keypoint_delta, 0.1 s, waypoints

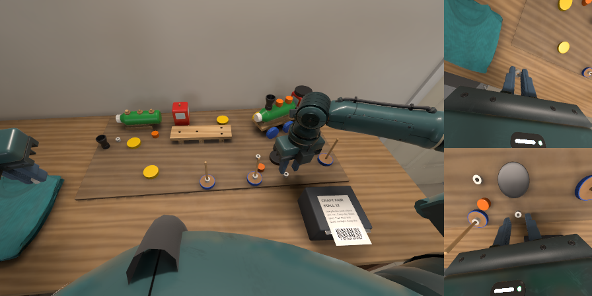R 193 477 343, 0 100 1, 97 0 24, 30. L -369 334 220, -5 98 21, 97 0 24, 13. Base. Head -14 49. Camera 529, 0 75 66, 100 0 0

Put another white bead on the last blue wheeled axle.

R499524500502499501502499501 L500501500487500497511500503 E501500
